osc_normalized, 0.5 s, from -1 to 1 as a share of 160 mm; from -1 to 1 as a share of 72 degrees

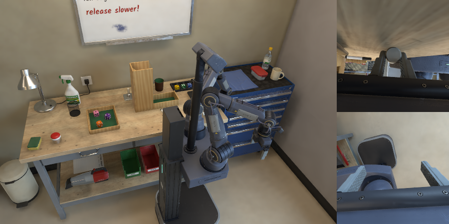R 250 -270 393, 0 0 -100, -15 -99 0, 110. L 279 365 173, -78 -26 -56, 32 -95 0, 27. Base. Camera -556 -1009 1435, 26 73 -63, 95 -32 3

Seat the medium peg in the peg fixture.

[0.000, 0.000, 0.000, 0.000, 0.000, 0.000, -1.00, 0.077, 0.163, 0.323, 0.076, 0.011, 0.079, 1.00, 0.000, 0.000, 0.000]
